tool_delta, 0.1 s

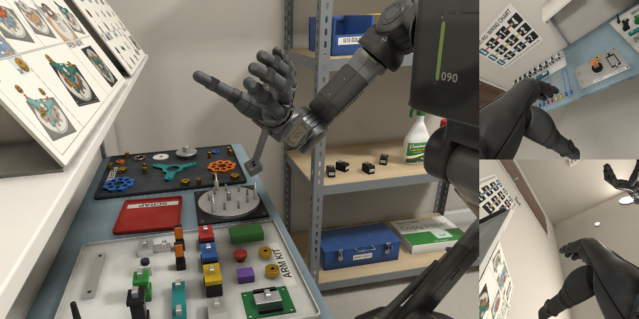R -21 76 453, -70 -54 -46, 59 -9 -80, 96, tips 15 -12 123, 21 106 124, 4 106 125, -13 107 122, -28 104 102. L 373 108 187, 0 100 0, 93 0 38, 96, tips 15 12 123, 21 -106 124, 4 -106 125, -13 -107 122, -28 -104 102. Base. Camera 1185, -2 38 93, 100 4 0

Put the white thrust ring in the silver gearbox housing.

R595438463524557517500t500500500i500500500m500500500r500500500l500500500 L500500500500500500500 B500500500
